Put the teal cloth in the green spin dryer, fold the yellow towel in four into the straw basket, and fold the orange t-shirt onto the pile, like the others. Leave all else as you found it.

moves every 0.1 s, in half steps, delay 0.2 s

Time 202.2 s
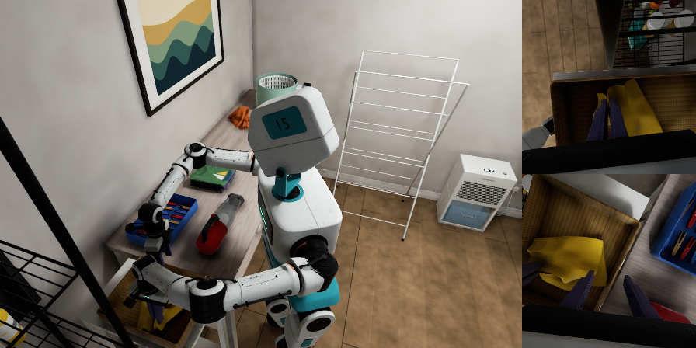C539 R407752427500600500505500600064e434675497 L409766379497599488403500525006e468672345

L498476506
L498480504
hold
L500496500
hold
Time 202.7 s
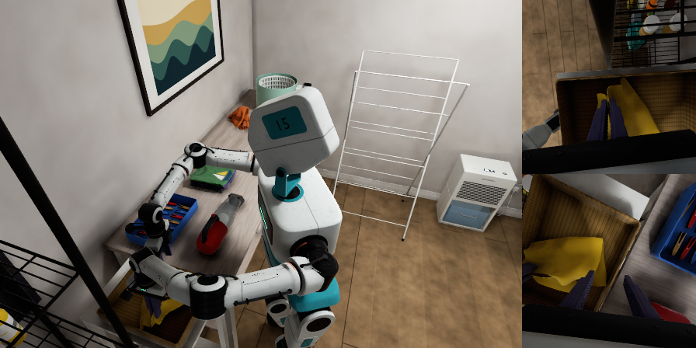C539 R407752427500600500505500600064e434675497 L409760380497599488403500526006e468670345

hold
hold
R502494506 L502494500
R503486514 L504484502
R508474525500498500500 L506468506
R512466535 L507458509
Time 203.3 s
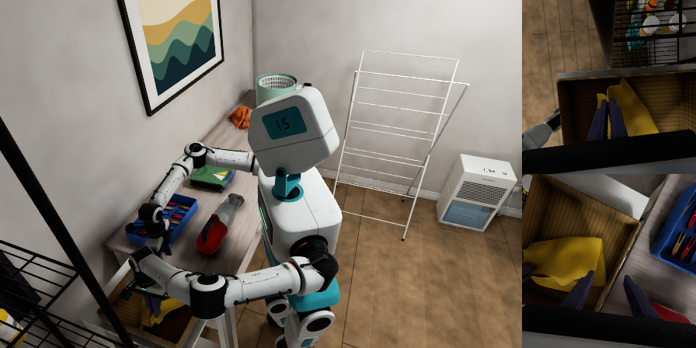C539 R407751429500600500505500600064e435674498 L409758380497599488403500526006e469669345

R513460541500498500500 L509452509
R513458543500498498500 L511450509e510468501
R513458541502496498500 L509448509e510466503
R513460541 L511450509
R514462535500496500500 L512448507
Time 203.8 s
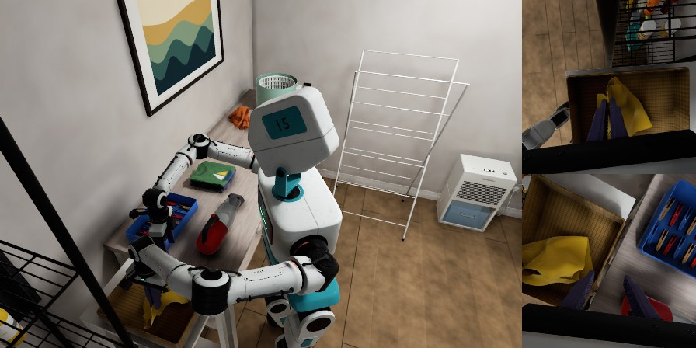C539 R410742438500600500503500600064e437669509 L411746382497599488403500526006e471661345

R514466529500496500500 L514444507502502498500
R514468523500496498500 L516442505504504498500
R513470521500496498500 L516442503504506498500
R513470519502494500500e511482515 L516440505504506498500
R513470519502494500500e511482515 L516440505504504498500
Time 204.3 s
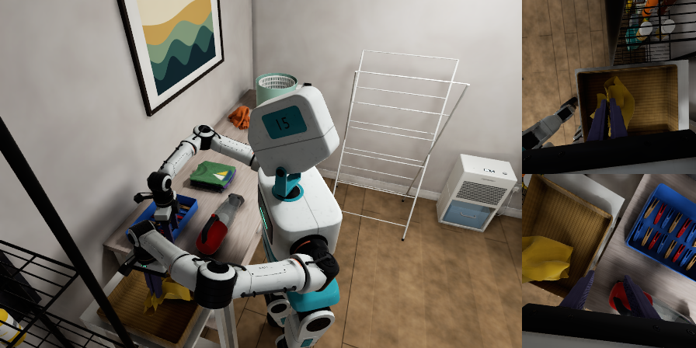C539 R414732446500600500500500600064e440666518 L415732384497599490404500528006e475654343

R513470519500494498500e511486517 L516440503502504498500
R513470519500496498500 L516440503502506498500
R513470519500496500500 L516442505504506498500
R515472517500494500500 L518442503504506498500
R513474515500494500500 L524448502502508498500
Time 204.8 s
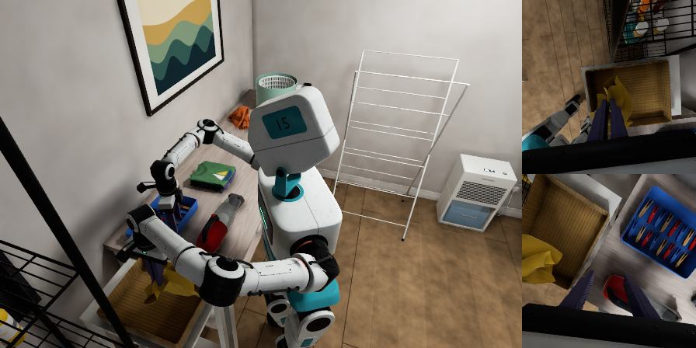C539 R418723452500600500494500600064e444662522 L420714385498600494406500534006e479647342

R513476511502494500500 L530454500502510498500
R514480507502494500500 L536464497502514498500
R514484501500492500500 L545470493502518498500
R514486499500492498500 L549474493504520498500
R516486499500492498500 L549476493504522498500
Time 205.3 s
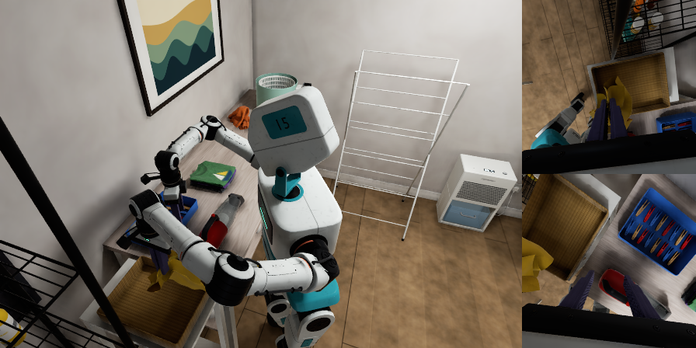C539 R421717455499600500489500599064e446660525 L427703385498600496409500542006e485643337

R514486499500492500500 L549476491502522496500
R514486499500492500500 L549474493502520496500
R514486501500492500500 L547476493502520498500
R514486499500494500500 L543478493502518498500e529492482
R510490499500496500500 L534482496502514496500
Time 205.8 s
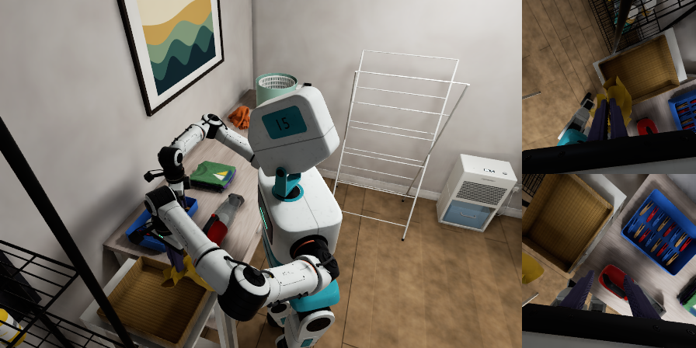C539 R425713454500600500481500598064e446659525 L440696383499600499420500559006e493642330

R506494498 L522488498500508498500
R502498500500498500500 L510496499500504498500
hold
R500500500
hold
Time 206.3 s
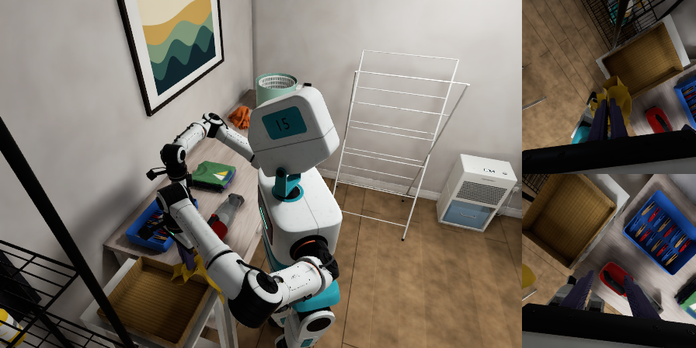C539 R427711454500600500478500597064e447658525 L447693382500600500426500567006e497641328

hold
hold
hold
hold
hold
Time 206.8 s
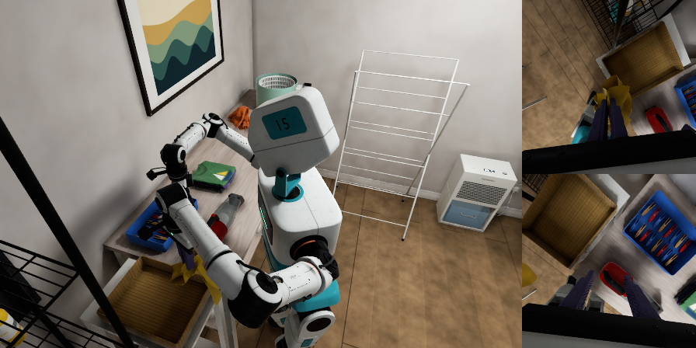C539 R427711454500600500478500597064e447658525 L447693382500600500425500567006e496641328

hold
hold
hold
hold
hold
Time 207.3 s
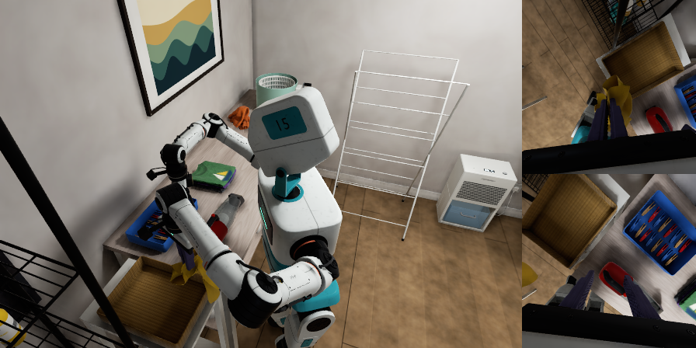C539 R427711454500600500478500597064e447658525 L447693382500600500425500567006e496641328

hold
hold
hold
hold
hold
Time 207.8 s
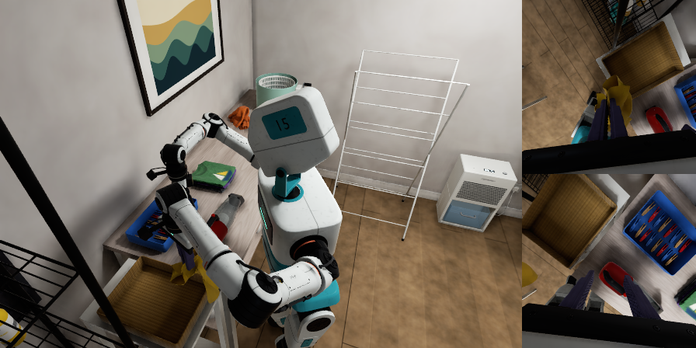C539 R427711454500600500478500597064e447658525 L447693382500600500425500567006e496641328

hold
hold
hold
hold
hold
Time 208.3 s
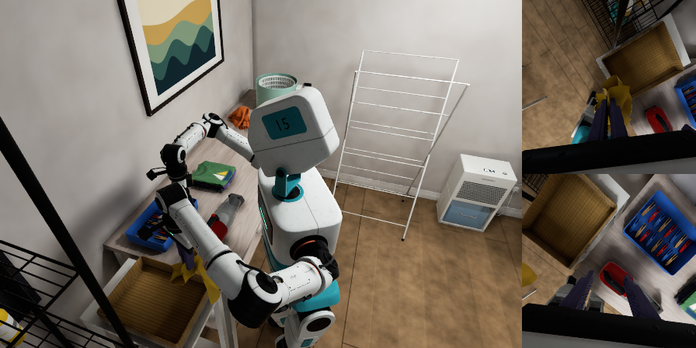C539 R427711454500600500478500597064e447658525 L447693382500600500425500567006e496641328

hold
hold
hold
hold
hold
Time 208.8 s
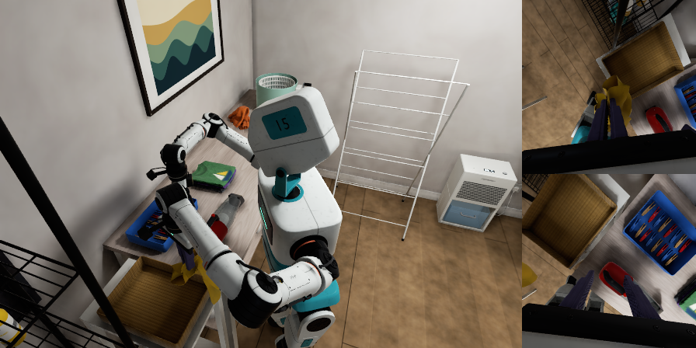C539 R427711454500600500478500597064e447658525 L447693382500600500425500567006e496641328

hold
hold
hold
hold
hold
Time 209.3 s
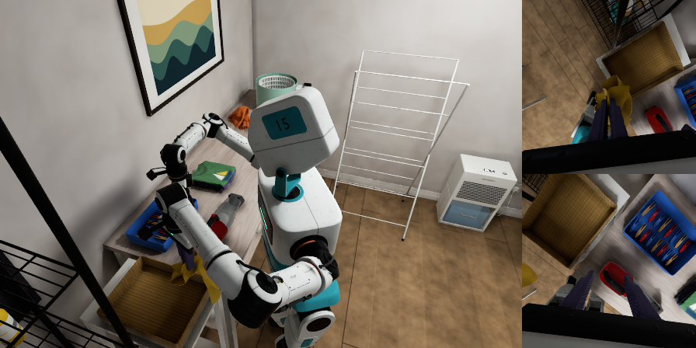C539 R427711454500600500478500597064e447658525 L447693382500600500425500567006e496641328

hold
hold
hold
B498500505
B496500514
